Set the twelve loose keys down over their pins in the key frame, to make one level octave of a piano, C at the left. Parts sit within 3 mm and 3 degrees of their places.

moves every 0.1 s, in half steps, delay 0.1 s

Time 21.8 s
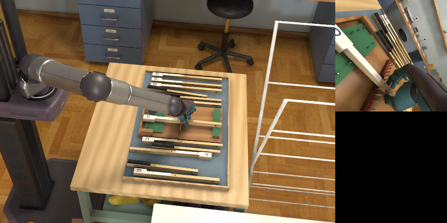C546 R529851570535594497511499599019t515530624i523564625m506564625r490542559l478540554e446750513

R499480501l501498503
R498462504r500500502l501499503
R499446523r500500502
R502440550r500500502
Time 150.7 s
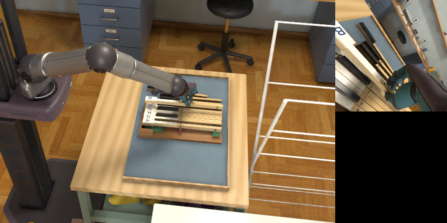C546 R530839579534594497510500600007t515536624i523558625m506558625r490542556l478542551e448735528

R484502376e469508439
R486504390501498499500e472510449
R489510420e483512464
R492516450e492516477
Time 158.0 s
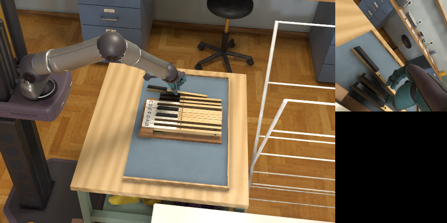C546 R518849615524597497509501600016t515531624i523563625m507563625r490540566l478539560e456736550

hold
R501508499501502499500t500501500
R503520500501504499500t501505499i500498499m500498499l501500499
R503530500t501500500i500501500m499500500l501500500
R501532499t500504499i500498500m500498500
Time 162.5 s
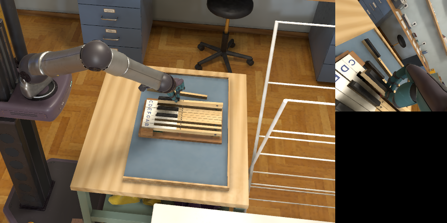C546 R517840592531595501510496599005t515537624i523557626m506557625r490542556l478542551e446731529

R496512501
R497510500500500497500
R496510498
R499510499500500497500
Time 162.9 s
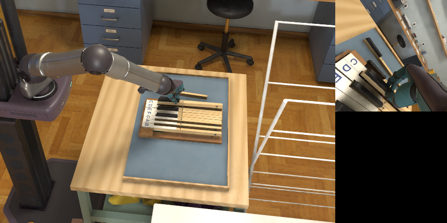C546 R517842592533594501510496599005t515537624i523557626m506557625r490542556l478542551e447733527

R497510500500500497500
hold
hold
hold
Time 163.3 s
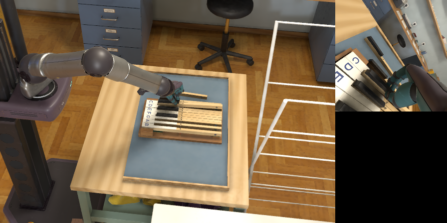C546 R516844593534594501510496599005t515537624i523557626m506557625r490542556l478542551e447735526

hold
R499502499
R497504497500500497500
R499506499
R499506499500500500500
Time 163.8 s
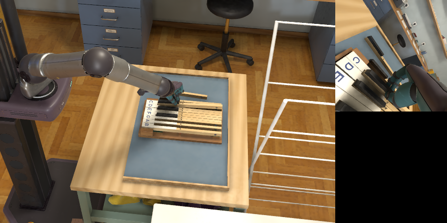C546 R516844592534594501510496599005t515537624i523557626m506557625r490542556l478542551e447736526

R500506500
R500506500
R499506499501500501500
R499506499
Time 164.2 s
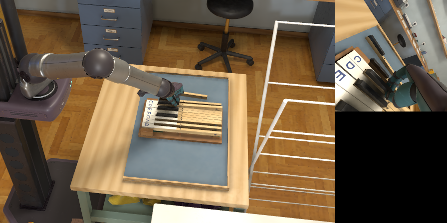C546 R517846592534594501510496599005t515537624i523557626m506557625r490542556l478542551e448737526

hold
hold
R497500500500500500500
hold
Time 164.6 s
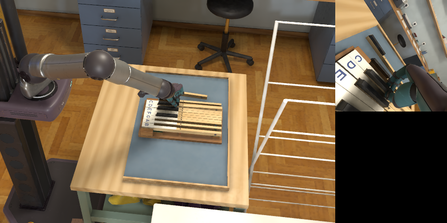C546 R517846592533594501510495599005t515537624i523557626m506557625r490542556l478542551e448737526

hold
hold
hold
Rt502524491i498487495r500501500l500500499
hold
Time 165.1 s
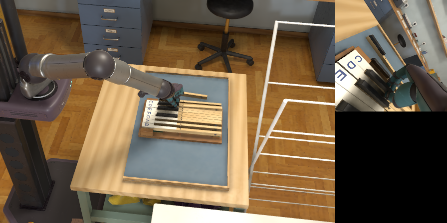C546 R517847592533594501510495599005t515537624i523557626m506557625r490542556l478542551e448737526

hold
Rt501512496i499494498m500494498
Rt500500499i499500500m500499500r500499500l500500501
Rt500498500i500502500m500502500
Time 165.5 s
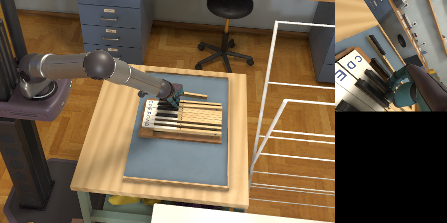C546 R516847592533594501510495599006t515536625i523557626m506557626r490543556l478542551e448737526

Rt500496500i500504500m500504500
Ri500504500m500504500
Rm500503500
hold
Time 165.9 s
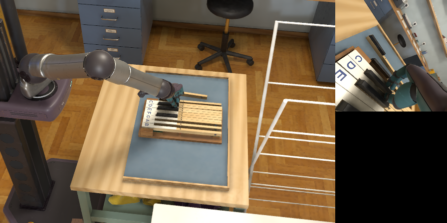C546 R516847592533594501510495599013t514533625i523561626m506561626r490542556l477542551e448737526

hold
R497492500t501499500
R497478500t501498500
R492464512499500501500
R484456536498502504500t500499500
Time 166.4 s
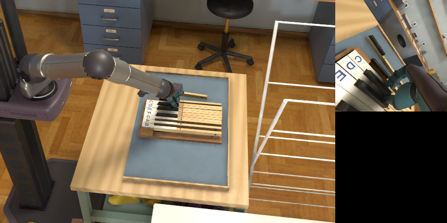C546 R516845592533594501510495599015t515531625i523562626m506562625r490542556l477542551e447735527

R474462567498504507500i501500500r500500503l501499503
R463478593497508508500t500501500r500499504
R456492609495508510500r500499507l501498505
R454500616495508510500l500500503
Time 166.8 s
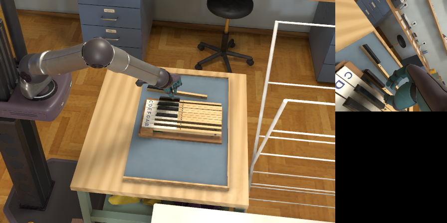C546 R512839604529596499513497599016t515531625i523562626m506562625r490541560l478540554e448728538

R456514609497508508500r500499505l500500503
R461532593498506507500r500500502
R470544568500504506500r500500502l501500502
R480546540
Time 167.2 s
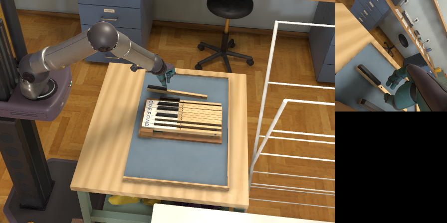C546 R504843622524597496517500598015t515532625i524562626m506562625r490540565l478540558e452728553

R489534521
R494518508500502500500l500499501
hold
hold
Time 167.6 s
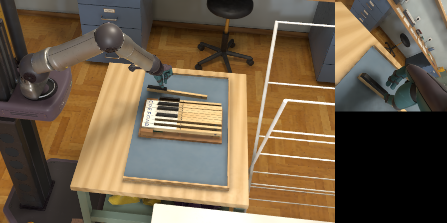C546 R503849626523597496518500598015t515532625i524562626m506562625r490540566l478540559e454731555

hold
hold
Rl501500500
hold
R499496496
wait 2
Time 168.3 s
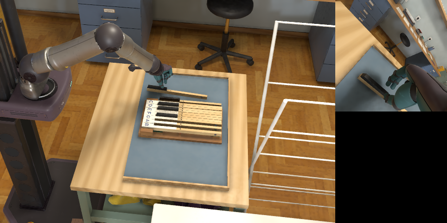C546 R503849626523597495519500598015t515532625i524562626m506562625r490540566l479539559e454731554

R499498499
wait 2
R501510499t500498500i500502500m500502500
R503522497
R503534497
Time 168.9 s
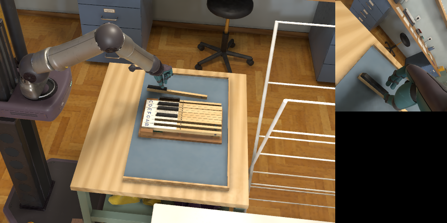C546 R503850626523597495519500598018t515530625i524563626m506563625r490540566l479539559e455732554

R500534497
R499524499501500499500
hold
hold
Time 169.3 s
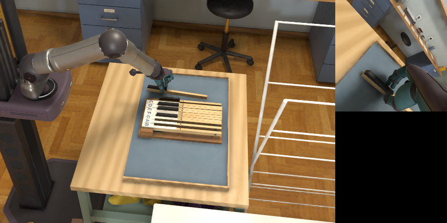C546 R504855626523597496519500598019t515530625i524564626m506564625r490540566l479539559e457737553

hold
Rt500506500i500494500m500495500
hold
Rt500506500i500494500m500494500
Rt500505500i500493500m500494500
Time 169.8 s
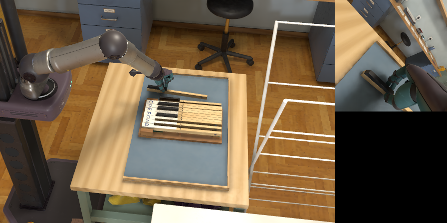C546 R504855626523597496519500598010t515534625i524559626m506560626r490540566l479539559e458737553

Rt500501500i500498500m500494500
Rt500506498i499496498m500498498
Rt501516494i498493496m499495496r500500498l500500498
Rt503525490i498489495m499492495r500500497
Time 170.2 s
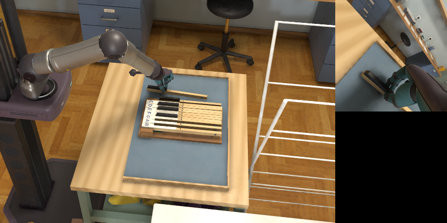C546 R504855626523597496519500598008t515534625i524557626m507557626r490540566l479539559e458737553

R497496500t503525489i498487495m499489495l501500497
R497486500t503524490r500500497
R497470500500500497500r500500497l501501498
R499450499499500496500t503523491l500500498
